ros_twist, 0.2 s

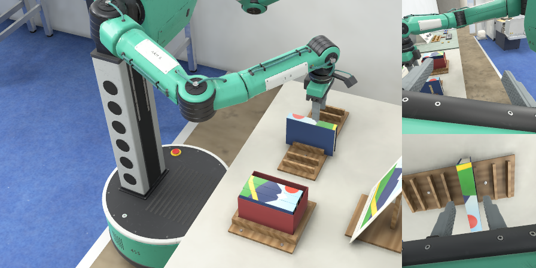R 678 -100 164, 0 0 -100, 3 -100 0, 44. L 440 206 339, -10 -99 -7, -96 11 -27, 110. Base. Camera 1125 -1441 1338, -40 63 -67, 87 48 -8

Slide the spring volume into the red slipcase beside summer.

right_twist: {linear: {x: -0.049, y: -0.007, z: -0.111}, angular: {x: 0.00, y: 0.00, z: 0.00}}
right_gripper: {position: 0.044}
left_twist: {linear: {x: 0.000, y: 0.000, z: 0.000}, angular: {x: 0.00, y: 0.00, z: 0.00}}
left_gripper: {position: 0.110}
cmd_vel: {linear: {x: 0.000, y: 0.000}, angular: {z: 0.00}}
